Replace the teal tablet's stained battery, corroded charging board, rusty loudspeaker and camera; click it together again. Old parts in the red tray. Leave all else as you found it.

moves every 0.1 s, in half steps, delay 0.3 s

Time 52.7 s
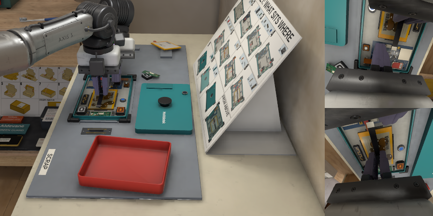C532 R463619458501600500600499499009e414570393 L471623477500590456400500500000e418577559

R426516500
R442524502
R463526501
R482524500
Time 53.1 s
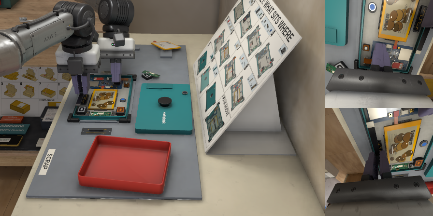C532 R449620458501600500600499499009e413570385 L471623477500590456400500500000e418577559

R492522498
R496516499
R498510500
hold
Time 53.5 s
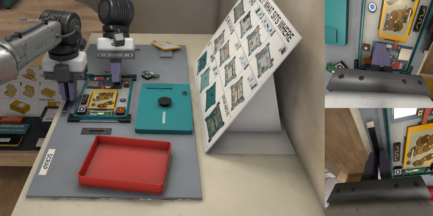C532 R444625458500600500600500499009e413573383 L471623477500590456400500500000e418577559

hold
R498502500500500500510
R498500500500500500507
hold
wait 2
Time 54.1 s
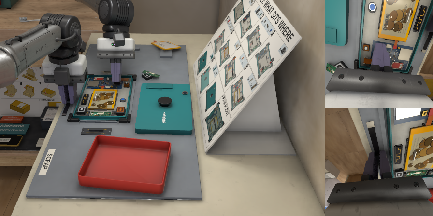C532 R443626458500600500600500499009e412574383 L471623477500590456400500500000e418577559

hold
R500498500
R500492500
R498486500
R498484500
R504484499
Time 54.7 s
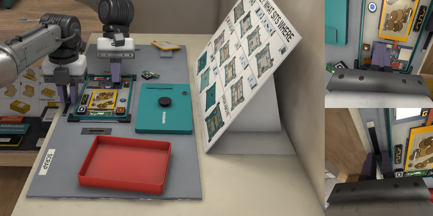C532 R444625459500600500600500499016e412574383 L471623477500590456400500500000e418577559

R513482499
R527484499e502484509
R542488498e505486522
R554494499e503494528
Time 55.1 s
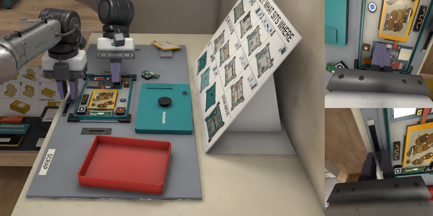C532 R444622459500600500600500499016e413572383 L471623477500590456400500500000e418577559

R558500500e504498534
R546502499
R531502500
R515502500
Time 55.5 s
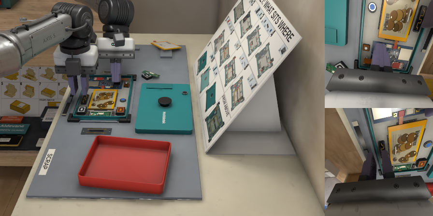C532 R456620458500600500600500499016e413570389 L471623477500590456400500500000e418577559

R504502499
hold
hold
hold
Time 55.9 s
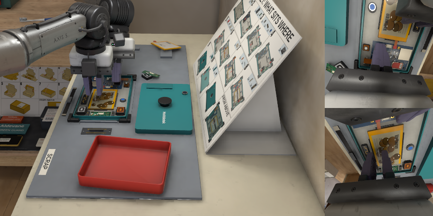C532 R460620458500600500600500499016e413570391 L471623477500590456400500500000e418577559

hold
hold
R498500501
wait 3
R500508500
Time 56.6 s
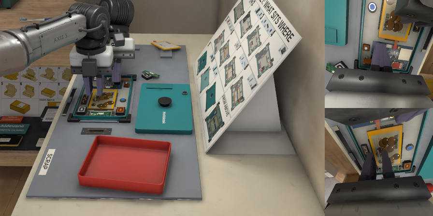C532 R460620459500600500600500499016e414570391 L471623477500590456400500500000e418577559

R500516500
R498520500
R498518500
R500514500
R500510500
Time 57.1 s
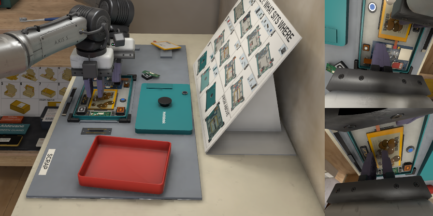C532 R460622459500600500600500499016e413571392 L471623477500590456400500500000e418577559

R498506500
hold
hold
R499500498500500500484
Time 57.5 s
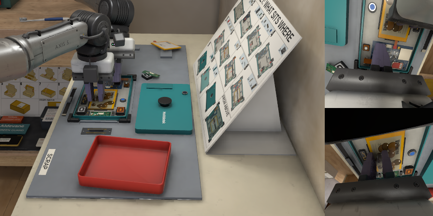C532 R460624459500600500600500499016e413573392 L471623477500590456400500500000e418577559

hold
hold
hold
hold
hold
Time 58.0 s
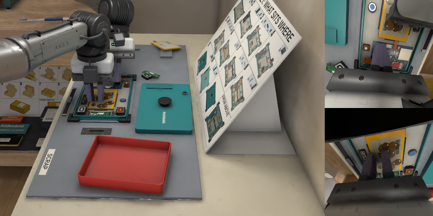C532 R460624458500600500600500499006e413573392 L471623477500590456400500500000e418577559

hold
R500498500
R500496500
R500492500
R500490500
hold
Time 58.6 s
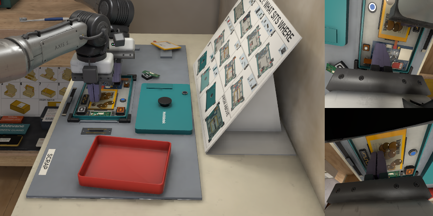C532 R460624458500600500600500499001e413572392 L471623477500590456400500500000e418577559

hold
R498500500
hold
hold
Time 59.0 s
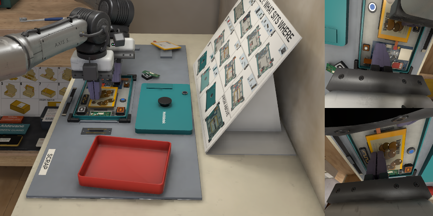C532 R460623459500600500600500499001e413572392 L471623477500590456400500500000e418577559

R498496500
R498492500
R498486500
R500482498 L498516500
R502480490 L498512500
R507480479 L498506500
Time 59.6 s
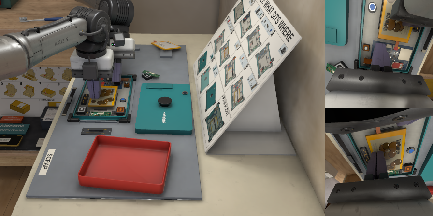C532 R460622459500600500600500499001e413571392 L471623477500590456400500500000e418577559

R516482461500502500500 L498496500
R525486442500504500500 L497484497
R533492419500504500500e498486452 L495474486
R540496405500506500500 L494474474
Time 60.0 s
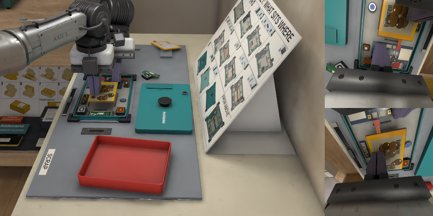C532 R461617456500600500600500499001e413569389 L471623477500590456400500500000e418577559

R544498398500506500500 L486484455e514490479
R544500398500506500500 L482494440e518492468
R544502398498506500500 L479508435e519498464
R544504398498506500500 L479518437
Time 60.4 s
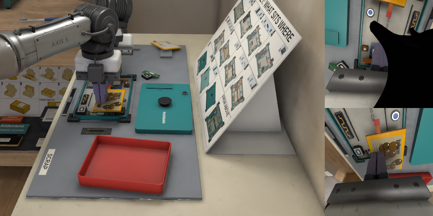C532 R470615435500600500600500495001e412567378 L469618472500590456400500500000e420575557

R544500398500506500500 L483518452
R544500398500506500500 L489516470
R541500403498506500500 L495510486
R536502414498506500500
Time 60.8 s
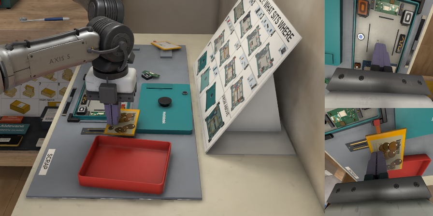C532 R478616416500600500600500491001e410567370 L465620460500590456400500500000e424576549

R529502433
R522500452500504498500
R512500476
R504500491
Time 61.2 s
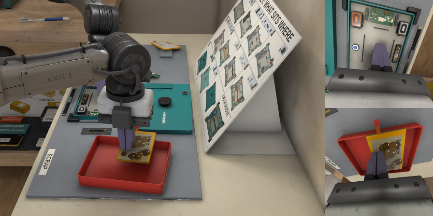C532 R487616396499600499599500487001e410568369 L464622457500590456400500500000e424577548

R500500500
hold
hold
hold
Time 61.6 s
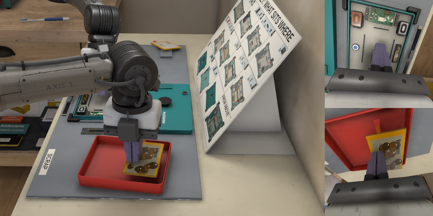C532 R489616391500600500599500485001e410568369 L464622457500590456400500500000e424577548

hold
hold
R502500500
hold
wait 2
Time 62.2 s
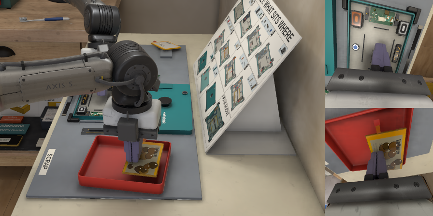C532 R489616391500600499599500485001e410568369 L464622457500590456400500500000e424577548

R501506502
R501516502
R500524502
R500528500
R500528500 L500500500
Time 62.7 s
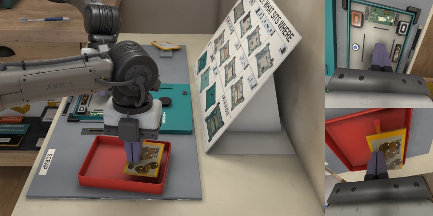C532 R489617392500600499599500485001e410569370 L465622457500590456400500500000e424577548

R500524500
R500516500
R500508500
R500504500
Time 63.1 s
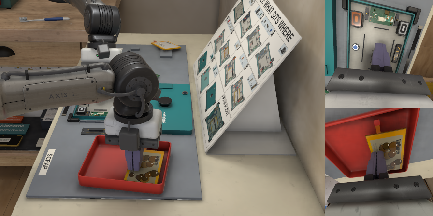C532 R489623392500600499599500485001e410572371 L464622457500590456400500500000e424577548

hold
R500500500500498502500
hold
R500500500500500500500
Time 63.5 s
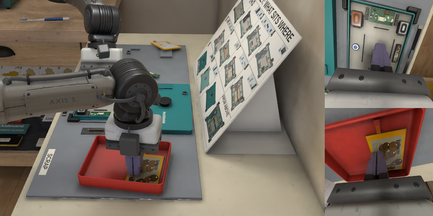C532 R489624392500600500599500485001e410572371 L465622457500590456400500500000e424577548

hold
hold
R500500500500500500515
hold
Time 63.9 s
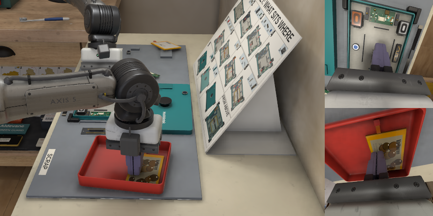C532 R489624392500600500599500486001e410572371 L465622457500590456400500500000e424577548

hold
hold
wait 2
R500496500
R500490500
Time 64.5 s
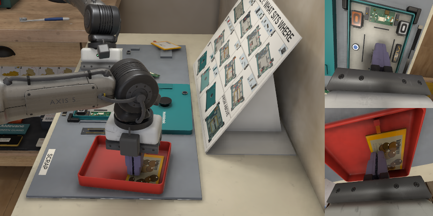C532 R489624392500600500599500486015e410572371 L465622457500590456400500500000e424577548

R500482500
R500480502
R496478509e498482493
R490476522502498500500
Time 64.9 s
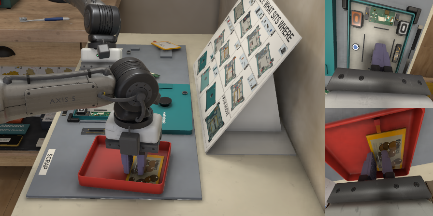C532 R489623392500600500599500486015e410572371 L465622457500590456400500500000e424577548

R479480544506496500500
R467486564510494500500
R459492582515492500500
R453496597516492500500e497504489
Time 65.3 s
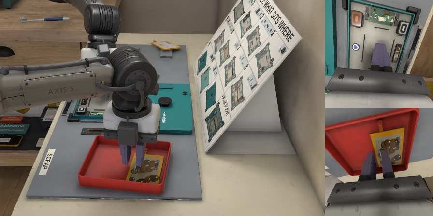C532 R488618395500600501599500487015e410569368 L465622457500590456400500500000e424577548

R450498603516492500500
R450496603516492500500
R450500601516492500500
R453504596515492500500
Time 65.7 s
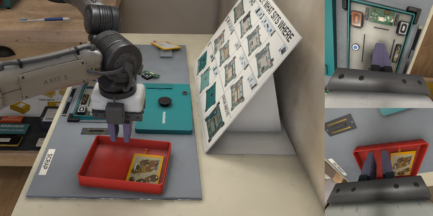C532 R478616414500599511600500492015e409570366 L465622457500590456400500500000e424577548

R461508583511494499500
R467514568509496498500
R476516548e503506513
R486514530502498500500
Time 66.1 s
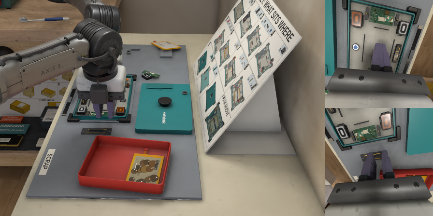C532 R468617434500598521600500498015e410573368 L465622457500590456400500500000e424577548

R494508515
hold
hold
hold
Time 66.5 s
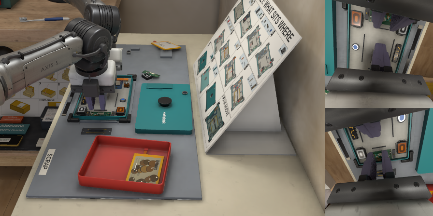C532 R464620444500597524600500500015e410575371 L465622457500590456400500500000e424577548

hold
R500506498 L500506500
R499514496 L500512500
R499518496 L500516498
R499516498500502500500 L500516498
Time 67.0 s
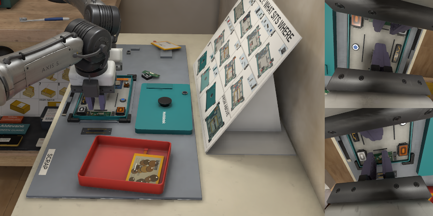C532 R464621444500597524600500500015e410575371 L465622457500590456400500500000e424577548

R500512500 L500514500
R500508500 L500516500
L500516500502500500500
hold
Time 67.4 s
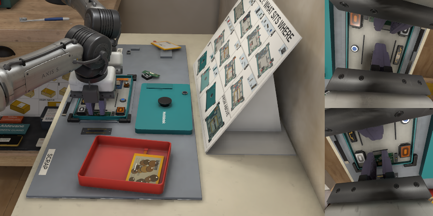C532 R464624443500597524600500499015e410577371 L465624457500590456400500500000e424578548

hold
R498500500
R498500500500500500484
hold
R500502498
hold
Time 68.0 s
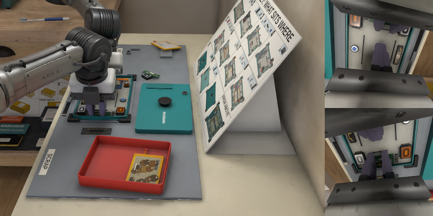C532 R464624443500597524600500499015e410577370 L465624457500590457400500501000e424578548

hold
hold
hold
R502498499
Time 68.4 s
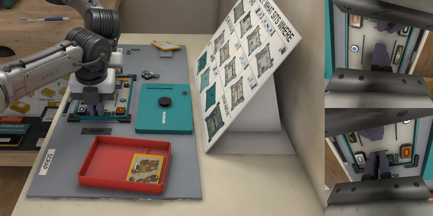C532 R463624443500597524600500499008e410577370 L465624457500590457400500501000e424578548

R502494499
R502490499
R500486498
hold
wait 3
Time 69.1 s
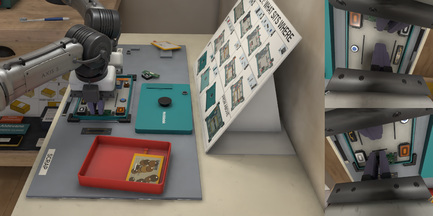C532 R464622443500597524600500499008e410576370 L465624457500590457400500501000e424578548

hold
hold
R498500500
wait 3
R498498500 L500510502
R498492500 L500504502
R500486500 L500492500
R500484500 L500482502
R503482495500502500500 L501472511500500498500
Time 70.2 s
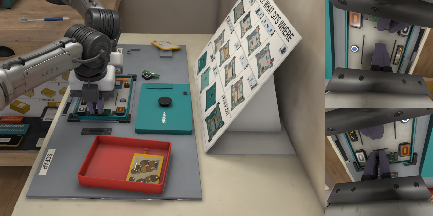C532 R463622443500597524600500499008e410576370 L465624457500590457400500501000e424578548

R505480487500506500500 L502472523502500499500
R512482470500516500500 L503476544508500500500
R517486449498528500500 L506484565512500501500e485476535
R525492426498540501500 L509490587518500500500e482472541
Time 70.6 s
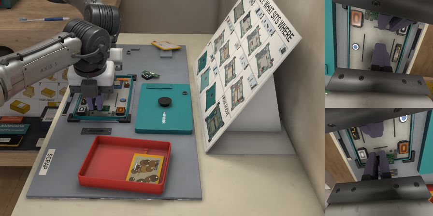C532 R464618442501597524600500497008e410574369 L465619459500591458400501501000e424576550

R530498413498546501500 L511492604523500500500e476478546
R534500405498550500500 L511494612525500500500e474482545
R534500403500552500500 L511494612525500500500e472480545
R532502407500550500500 L511496612525500500500e473480541
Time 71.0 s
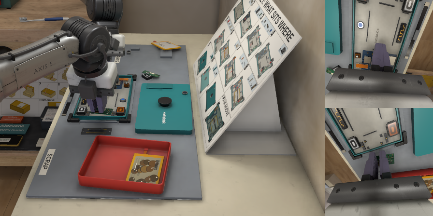C532 R468616430506597522597500475008e407572361 L466616474500595467400500500000e420571558

R530502415500546498500 L510496610525500500500
R523502434500536498500 L509494605524500502500
R516500452502526499500 L509494595522500501500
R508500477500514500500 L508496574516500500500
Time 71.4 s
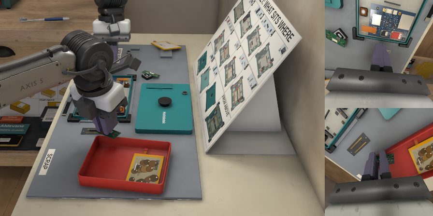C532 R475616410513597518581500442008e403571351 L469615498500599484400500501000e413567567

L507498553513500499500
R500500500 L503498530
hold
hold
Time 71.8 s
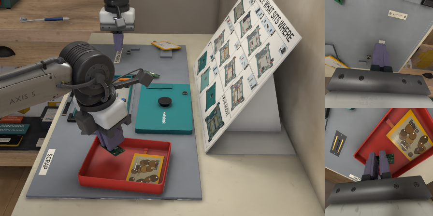C532 R478616401517597516570500429008e402571349 L470614516500600498400500500000e410566572

hold
hold
hold
R501508502
